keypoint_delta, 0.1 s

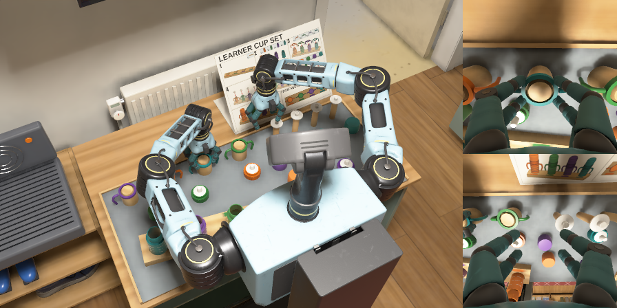R 77 1227 1040, 0 100 0, 90 0 43, 59, tips 18 -38 131, 19 38 131, -19 38 131, -19 -38 131. L -131 1333 956, 0 100 0, 90 0 43, 40, tips 19 28 130, 19 -28 131, -19 -29 131, -19 28 131. Base. Camera 1403, -2 81 59, 100 3 0

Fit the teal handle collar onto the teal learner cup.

R492506497496501498504501502t500500500i500501500m500500500r500500500 L500486500487499494514499507t499490497i500517495m500519495r500482495 B500500500
